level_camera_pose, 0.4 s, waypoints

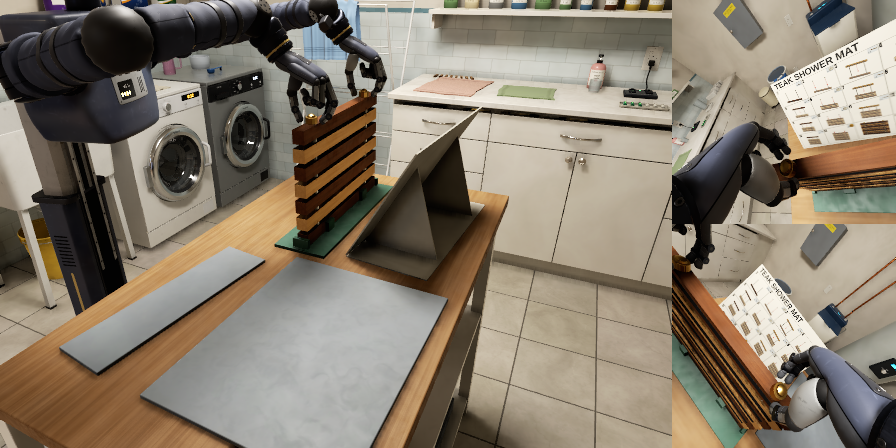R -54 257 995, 0 100 0, 99 0 -11, 35, tips 15 22 124, 24 72 125, 6 71 125, -10 41 66, -21 39 59. L 70 257 1246, 0 100 0, -99 0 11, 35, tips 15 -22 124, 24 -72 125, 7 -71 125, -10 -40 66, -22 -39 59. Base. Camera 550, -1 46 89, 100 1 0
R486564499500600500599500489035t500500500i500500500m500500500r500500500l500500500 L517564562500600500401500511035t500500500i500500500m500500500r500500500l500500500 B500500500

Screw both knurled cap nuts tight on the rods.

R486564499500600500599500489017t500511500i500489500m500489500l499500499 L518564562500600500401500511016t500489500i500511500m500511500
